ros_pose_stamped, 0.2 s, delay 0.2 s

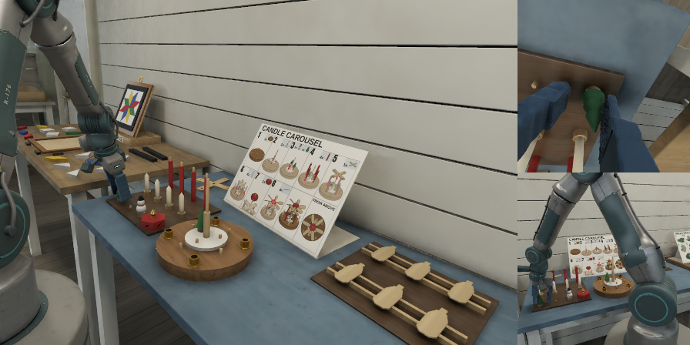R 487 249 42, 29 11 -95, 25 95 19, 42. Base. Camera -133 -573 442, 84 44 -31, 48 -87 7
pose: {position: {x: 0.4868, y: 0.2485, z: 0.0424}, orientation: {x: 0.137, y: 0.978, z: 0.077, w: 0.139}}
gripper: {position: 0.0420}
base: {forward: 0.0000, left: 0.0000, turn_left: 0.000}

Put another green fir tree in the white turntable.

pose: {position: {x: 0.4868, y: 0.2488, z: 0.0411}, orientation: {x: 0.136, y: 0.978, z: 0.074, w: 0.140}}
gripper: {position: 0.0000}
base: {forward: 0.0001, left: 0.0002, turn_left: 0.000}
